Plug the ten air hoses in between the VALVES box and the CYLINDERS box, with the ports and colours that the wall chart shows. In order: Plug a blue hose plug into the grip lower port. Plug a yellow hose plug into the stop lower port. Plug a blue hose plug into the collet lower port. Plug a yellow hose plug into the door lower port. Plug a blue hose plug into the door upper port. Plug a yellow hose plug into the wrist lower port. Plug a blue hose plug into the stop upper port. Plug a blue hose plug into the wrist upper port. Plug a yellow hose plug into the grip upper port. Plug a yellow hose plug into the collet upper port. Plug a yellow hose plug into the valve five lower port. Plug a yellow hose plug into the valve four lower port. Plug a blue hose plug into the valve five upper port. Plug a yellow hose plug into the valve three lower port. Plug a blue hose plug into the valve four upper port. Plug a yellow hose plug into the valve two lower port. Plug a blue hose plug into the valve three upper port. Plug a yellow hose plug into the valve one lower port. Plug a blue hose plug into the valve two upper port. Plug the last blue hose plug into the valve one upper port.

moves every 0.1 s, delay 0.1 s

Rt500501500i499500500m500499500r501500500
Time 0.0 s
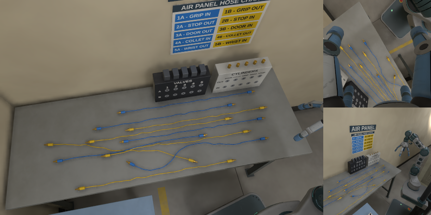C563 R634703333500600500409500459160t500407658i593500658m500593658r407500658e660675277

R500499500t500512500i488500500m500488500r512500500
R500496500
R500496500t500511500i489500500m500489500r511500500
Rt500510499i490500499m500490499r510500499
Rt500511500i489500500m500489500r511500500
Rt500511500i489500500m500489500r511500500
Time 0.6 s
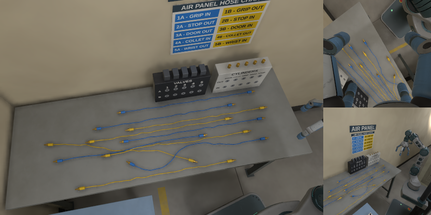C563 R634702333500600500409500459135t500423658i578500658m500578658r422500658e659675277

Rt500512500i489500500m500489500r511500500
Rt500511500i489500500m500489500r511500500
Rt500511500i489500500m500489500r511500500
Rt500512500i489500500m500489500r511500500 B500500503
Rt500512500i489500500m500489500r511500500 B500500510
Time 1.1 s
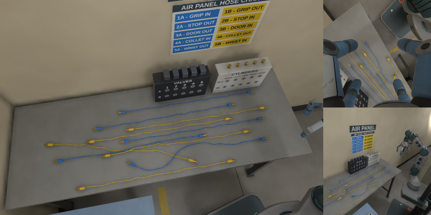C563 R634702333500600500409500459102t500441658i562500658m500562658r438500658e659675277

Rt500512500i489500500m500489500r511500500 B500500520
R499500500t500512500i488500500m500488500r512500500 B500500529
Rt500512500i488500500m500488500r512500500 B500500536
Rt500513500i487500500m500487500r513500500 B500500543
Rt500513500i487500500m500487500r513500500 B500500550
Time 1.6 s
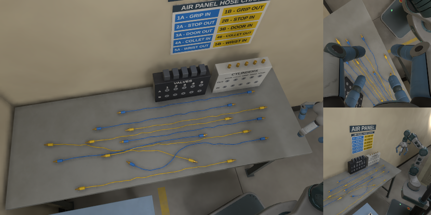C563 R625702332500600500413500450067t500460658i545500658m500545658r455500658e654675280

Rt500511500i487500500m500487500r513500500 B500500557
R499500500t500506500i488500500m500488500r512500500 B500500563
Rt500503499i494500499m500494499r506500499 B500500568
Rt500503499i496500499m500496499r504500499 B500500571
Rt500501500i497500500m500498500r503500500 B500500575
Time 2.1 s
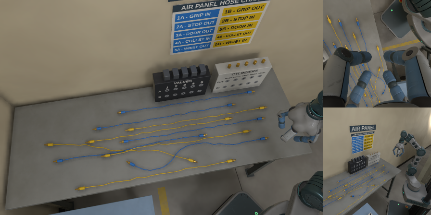C563 R602702327500600500427500431038t500472657i530500658m500530658r470500658e643675283

Ri498500500m500498500r502500500 B500500578
B500500580
B500500580
B500500580
B500500579
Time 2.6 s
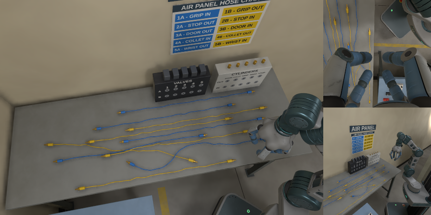C563 R576702313500600500452500413036t500473658i528500658m500528657r472500658e628675283

B500500577
B500500574
B500500570
B500500565
B500500559
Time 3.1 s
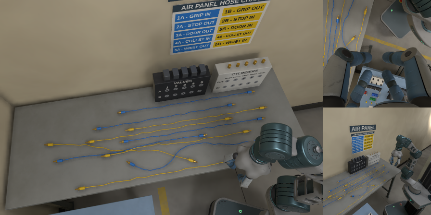C563 R557702293500600500478500402036t500473658i528500658m500528657r472500658e615675279

B500500553
B500500547
B500500540
B500500532
B500500523
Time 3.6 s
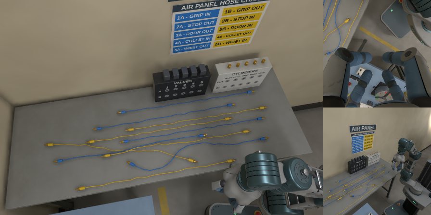C563 R548702277500600500497500400036t500473658i528500658m500528657r472500658e608675275

R501500501 B500500515
hold
B506500501
B518500499
B531500500
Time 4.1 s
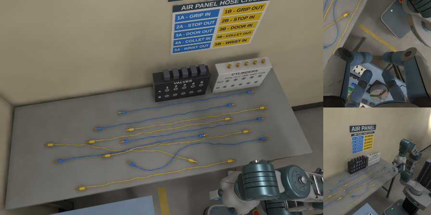C563 R545702274500600500501500400036t500473658i528500658m500528657r472500658e604675275

B543500500
B552500501
B557500501
B557500501
B555500501
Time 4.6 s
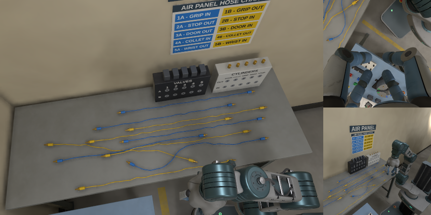C563 R517702273500600500501500400036t500473658i528500658m500528657r472500658e575675274

B549500501
B539500501
B526500501
B512500500
B502500496
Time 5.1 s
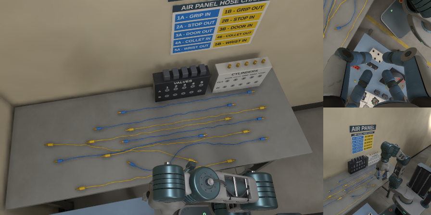C563 R496702273500600500501500400036t500473658i528500658m500528657r472500658e557675274

B499500490
B500500481
B500500473
R500500501 B500500466
B500500459
